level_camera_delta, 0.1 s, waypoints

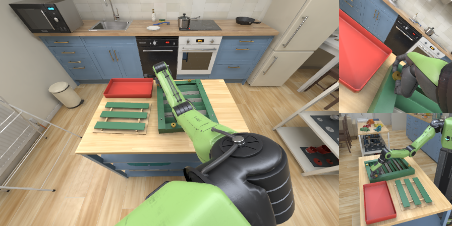R -73 532 668, 0 100 0, -9 0 100, 5, tips 7 33 106, 28 61 108, 7 44 71, -10 42 64. Base. Head -35 52. Camera 585, 0 79 62, 100 0 0

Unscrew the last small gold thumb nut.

R500500501500500500504t495497500i504504500m500500499r500500500 B500500500 E500500
